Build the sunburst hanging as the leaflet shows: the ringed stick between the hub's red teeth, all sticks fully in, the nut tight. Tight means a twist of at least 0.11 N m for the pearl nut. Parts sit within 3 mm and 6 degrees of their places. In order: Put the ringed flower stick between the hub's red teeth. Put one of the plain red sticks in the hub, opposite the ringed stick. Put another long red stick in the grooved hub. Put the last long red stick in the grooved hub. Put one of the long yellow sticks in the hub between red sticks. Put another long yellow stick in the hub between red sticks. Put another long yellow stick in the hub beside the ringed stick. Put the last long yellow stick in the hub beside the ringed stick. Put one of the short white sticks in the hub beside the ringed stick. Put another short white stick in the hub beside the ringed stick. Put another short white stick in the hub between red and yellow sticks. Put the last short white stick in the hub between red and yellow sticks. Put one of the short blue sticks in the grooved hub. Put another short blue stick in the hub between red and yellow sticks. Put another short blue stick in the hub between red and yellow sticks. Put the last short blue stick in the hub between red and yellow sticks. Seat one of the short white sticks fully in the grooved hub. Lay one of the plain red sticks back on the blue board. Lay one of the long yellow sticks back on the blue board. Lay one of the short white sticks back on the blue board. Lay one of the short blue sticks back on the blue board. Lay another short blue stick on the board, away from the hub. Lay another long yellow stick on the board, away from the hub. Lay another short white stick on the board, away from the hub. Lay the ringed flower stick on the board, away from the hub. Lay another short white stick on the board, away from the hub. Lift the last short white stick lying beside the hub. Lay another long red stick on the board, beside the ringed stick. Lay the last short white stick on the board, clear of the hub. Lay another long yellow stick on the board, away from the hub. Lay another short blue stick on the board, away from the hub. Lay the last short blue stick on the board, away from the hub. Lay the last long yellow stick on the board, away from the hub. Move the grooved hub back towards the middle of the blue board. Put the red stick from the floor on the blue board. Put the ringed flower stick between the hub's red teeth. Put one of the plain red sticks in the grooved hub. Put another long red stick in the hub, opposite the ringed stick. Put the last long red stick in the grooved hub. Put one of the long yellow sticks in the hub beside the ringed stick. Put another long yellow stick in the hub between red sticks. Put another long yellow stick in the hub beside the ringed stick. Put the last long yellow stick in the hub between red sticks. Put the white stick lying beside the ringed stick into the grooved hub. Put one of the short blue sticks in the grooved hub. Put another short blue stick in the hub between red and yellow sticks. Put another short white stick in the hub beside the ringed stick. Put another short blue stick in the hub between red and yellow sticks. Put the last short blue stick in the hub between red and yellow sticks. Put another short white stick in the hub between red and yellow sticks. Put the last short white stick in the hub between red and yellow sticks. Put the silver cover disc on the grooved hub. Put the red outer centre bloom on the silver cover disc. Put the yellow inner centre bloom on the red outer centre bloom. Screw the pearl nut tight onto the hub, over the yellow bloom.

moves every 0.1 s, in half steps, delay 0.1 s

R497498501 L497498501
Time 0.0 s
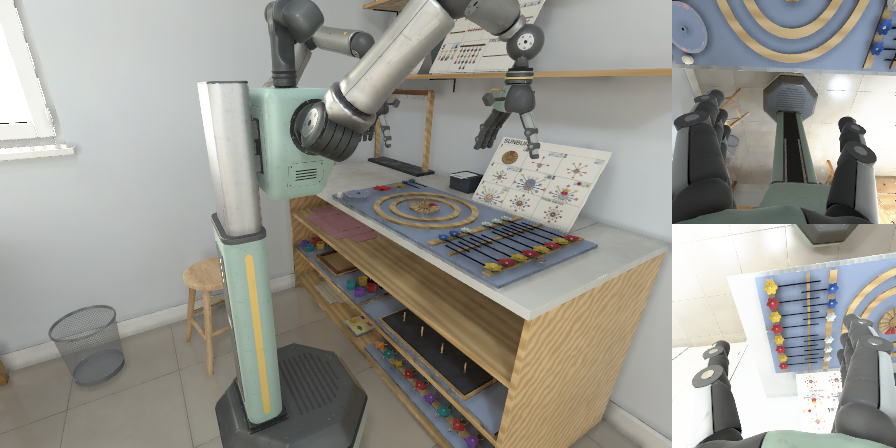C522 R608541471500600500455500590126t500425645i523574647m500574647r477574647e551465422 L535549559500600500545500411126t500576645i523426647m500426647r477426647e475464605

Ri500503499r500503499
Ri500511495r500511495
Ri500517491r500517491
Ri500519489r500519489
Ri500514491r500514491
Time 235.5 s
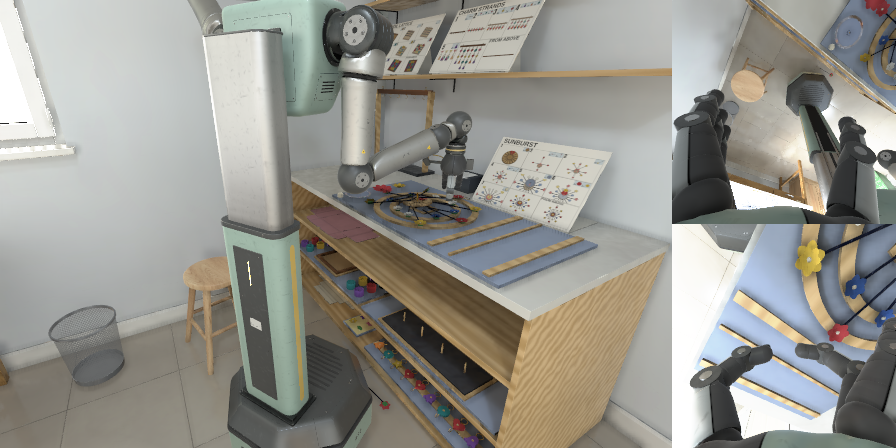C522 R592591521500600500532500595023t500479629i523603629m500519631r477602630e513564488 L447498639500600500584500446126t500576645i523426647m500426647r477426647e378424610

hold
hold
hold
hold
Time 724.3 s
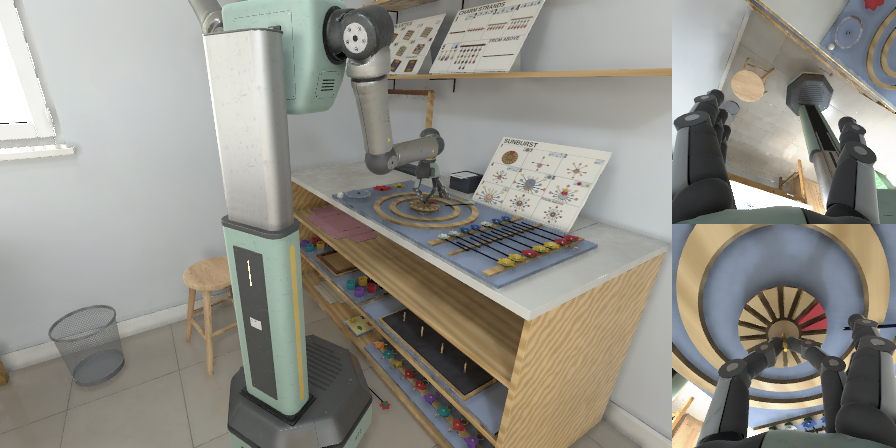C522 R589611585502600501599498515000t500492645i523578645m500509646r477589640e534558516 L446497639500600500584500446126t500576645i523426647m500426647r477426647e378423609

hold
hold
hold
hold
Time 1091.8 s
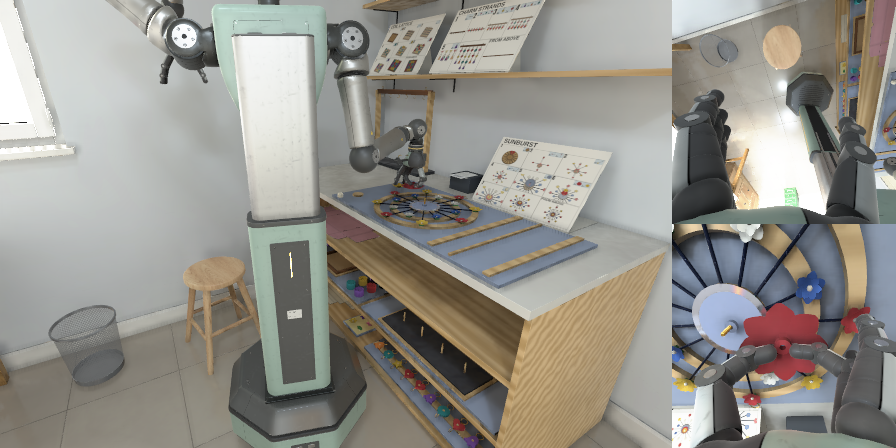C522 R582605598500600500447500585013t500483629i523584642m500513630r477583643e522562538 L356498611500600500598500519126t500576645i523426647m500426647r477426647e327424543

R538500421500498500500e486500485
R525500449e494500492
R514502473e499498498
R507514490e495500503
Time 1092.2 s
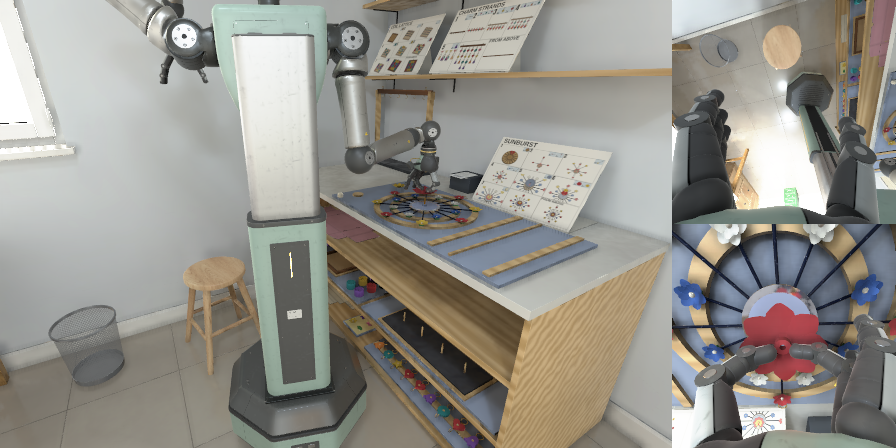C522 R588605586499600501446499584013t500483629i523583643m500513630r477583643e519562536 L356498611500600500598500519126t500576645i523426647m500426647r477426647e327424543

R503524497498500499500e489502509
R501518498e492502506
R499506498
hold
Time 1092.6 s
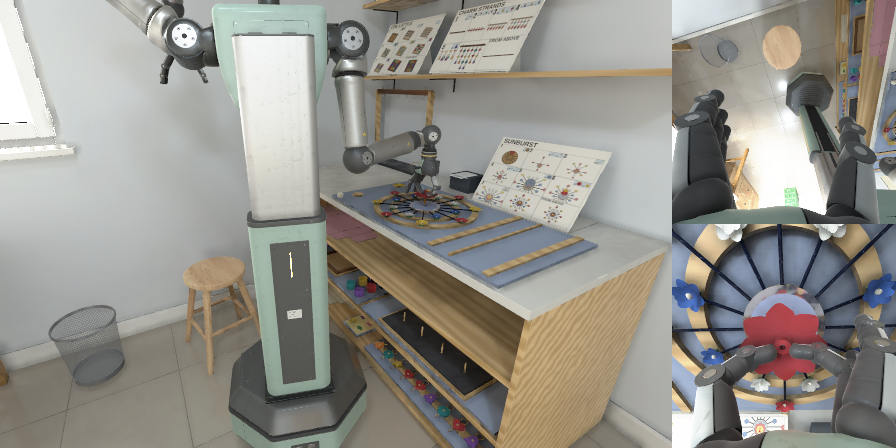C522 R589609586500600500446500584013t500483629i523583643m500513630r477583643e518562538 L356498611500600500598500519126t500576645i523426647m500426647r477426647e327424543

R501500498
hold
R502500501
R504502501
R504506501
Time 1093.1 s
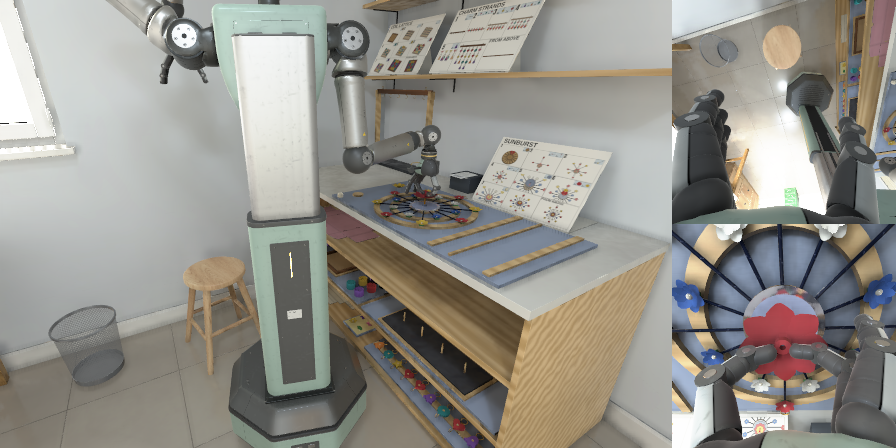C522 R589609586500600500446500584013t500483629i523583643m500513630r477583643e518562538 L356498611500600500598500519126t500576645i523426647m500426647r477426647e327424543

R502508499
R501510498
R499512498
R499512498
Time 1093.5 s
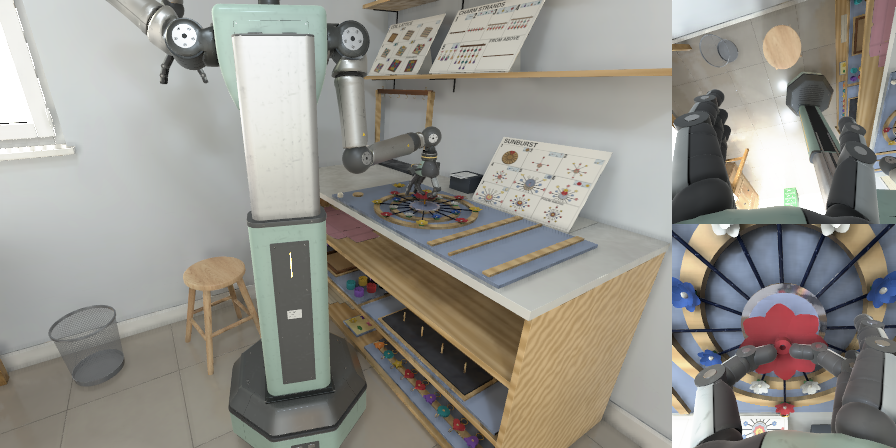C522 R589611586500600500446500584013t500483629i523583643m500513630r477583643e517562539 L356498611500600500598500519126t500576645i523426647m500426647r477426647e327424543

R501510498
R502510499
R501510498
R501510498
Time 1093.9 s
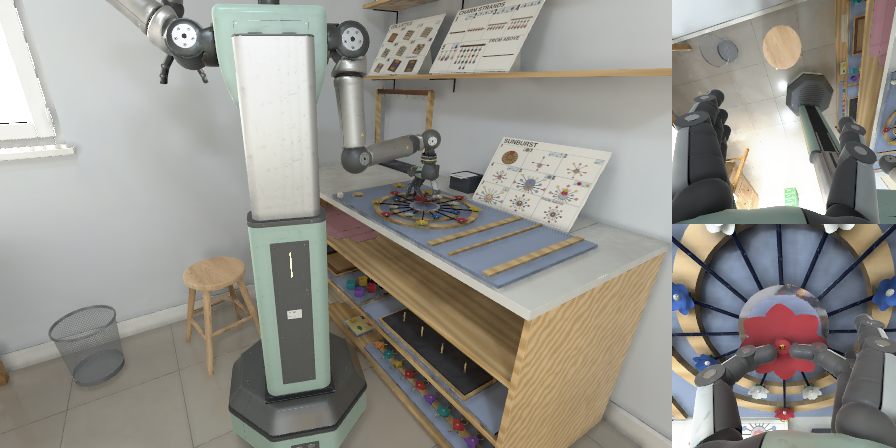C522 R589614586500600500446500584013t500483629i523583643m500513630r477583643e516563541 L356498611500600500598500519126t500576645i523426647m500426647r477426647e327424543

R501510498
R501512498
R501512498
R501510498
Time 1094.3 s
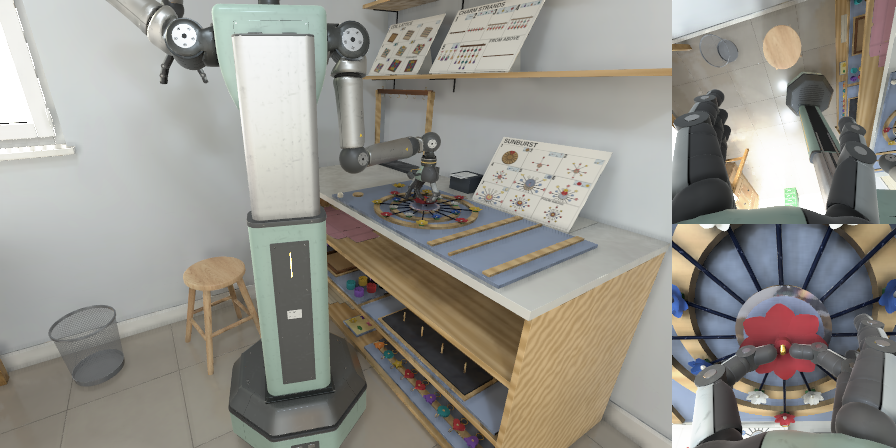C522 R589616586500600500446500584013t500483629i523583643m500513630r477583643e515563543 L356498611500600500598500519126t500576645i523426647m500426647r477426647e327424543

R501510498
hold
R501498498
hold
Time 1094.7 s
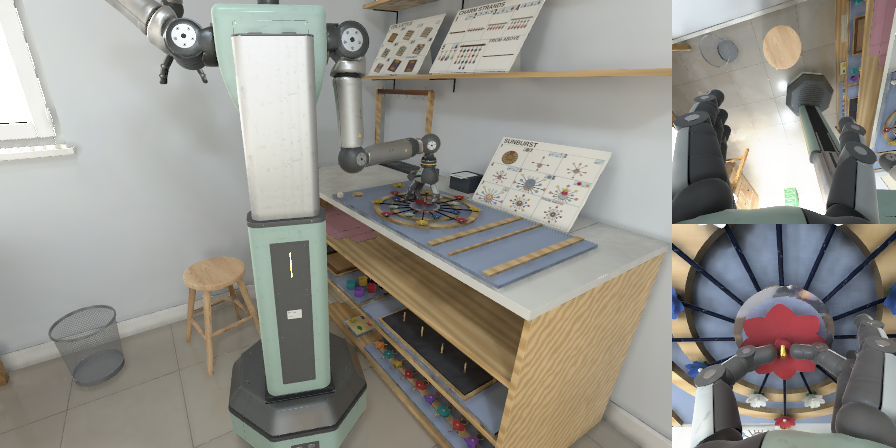C522 R589617586500600500446500584013t500483629i523583643m500514630r477583643e515563543 L356498611500600501598500519126t500576645i523426647m500426647r477426647e327424543

hold
hold
hold
hold
Rt500502499m500497499
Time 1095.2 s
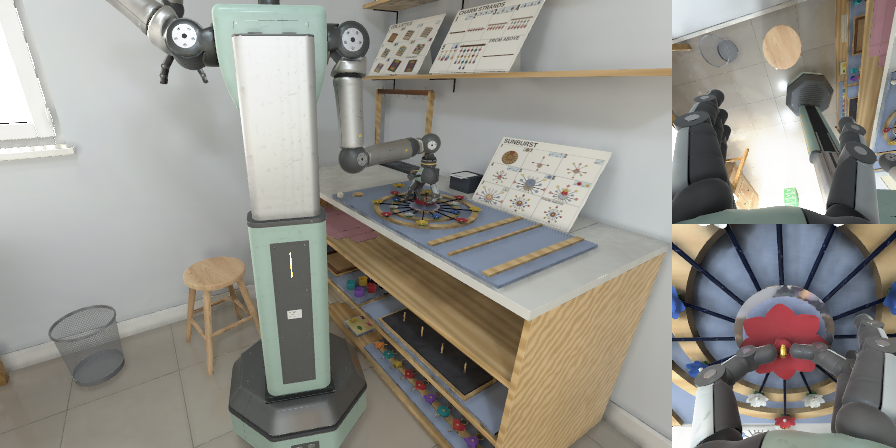C522 R589617586500600500446500584013t500483629i523583643m500514630r477583643e515563543 L356498611500600500598500519126t500576645i523426647m500426647r477426647e327424543

Rt500501500m500499500
R500494500t500499500m500501500
R500486500
R500468500501500498500t500498500m500502500
